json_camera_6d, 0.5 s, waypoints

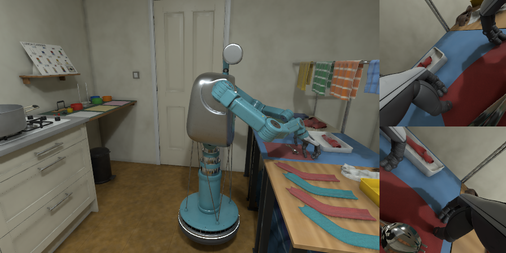R 716 177 1237, 0 96 29, 98 6 -19, 21, tips 15 29 124, 21 65 125, 4 65 125. L 756 122 1419, 0 96 29, -98 -5 19, 21, tips 15 -29 124, 21 -64 125, 4 -65 125. Base. Camera 1322, 0 -96 -29
{"right": {"position": [0.716, 0.177, 1.237], "rotation": [0.202, -0.283, 0.938, 0.979, 0.055, -0.194], "gripper": 0.021, "thumb": [0.015, 0.029, 0.124], "index": [0.021, 0.065, 0.125], "middle": [0.004, 0.065, 0.125]}, "left": {"position": [0.756, 0.122, 1.419], "rotation": [-0.200, 0.280, -0.939, -0.980, -0.053, 0.193], "gripper": 0.021, "thumb": [0.015, -0.029, 0.124], "index": [0.021, -0.064, 0.125], "middle": [0.004, -0.065, 0.125]}, "base": [0.000, 0.000, 0.000]}

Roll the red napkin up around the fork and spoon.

{"right": {"position": [0.710, 0.179, 1.238], "rotation": [0.202, -0.283, 0.938, 0.979, 0.056, -0.194], "gripper": 0.005, "thumb": [0.015, 0.037, 0.124], "index": [0.021, 0.056, 0.125], "middle": [0.004, 0.056, 0.125]}, "left": {"position": [0.749, 0.125, 1.422], "rotation": [-0.196, 0.282, -0.939, -0.980, -0.041, 0.192], "gripper": 0.006, "thumb": [0.015, -0.035, 0.124], "index": [0.021, -0.056, 0.125], "middle": [0.004, -0.056, 0.125]}, "base": [0.000, 0.000, 0.000]}
